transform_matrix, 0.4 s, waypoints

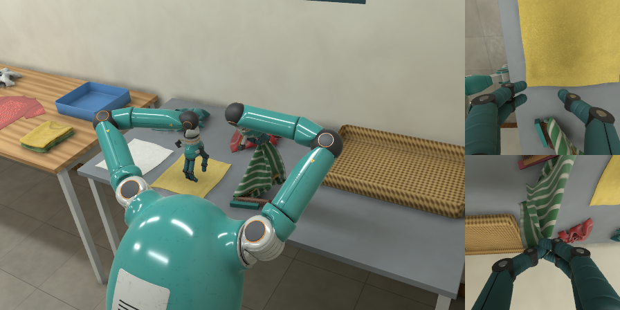R 499 -17 253, 62 1 -79, -1 100 1, 0, tips 0 -3 142, 12 2 143, -12 7 145. L 410 216 99, 1 0 -100, 100 -7 1, 49, tips 0 33 146, 12 -33 147, -12 -33 147. Base. Camera -714 -715 1153, 68 47 -56, 50 -86 -10
right matrix: -0.786 -0.011 0.619 0.499 -0.005 1.000 0.012 -0.017 -0.619 0.006 -0.786 0.253; gripper: 0.000; thumb: 0.000 -0.003 0.142; index: 0.012 0.002 0.143; middle: -0.012 0.007 0.145
left matrix: 0.070 0.998 0.007 0.410 0.998 -0.070 -0.003 0.216 -0.003 0.007 -1.000 0.099; gripper: 0.049; thumb: 0.000 0.033 0.146; index: 0.012 -0.033 0.147; middle: -0.012 -0.033 0.147
base: 0.000 0.000 0.000

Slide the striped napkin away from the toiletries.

right matrix: -0.722 -0.012 0.692 0.498 -0.003 1.000 0.015 -0.013 -0.692 0.008 -0.722 0.267; thumb: 0.000 0.014 0.132; index: 0.012 -0.009 0.137; middle: -0.012 -0.009 0.137
left matrix: 0.070 0.998 0.007 0.410 0.998 -0.070 -0.003 0.216 -0.003 0.007 -1.000 0.098; index: 0.012 -0.032 0.147
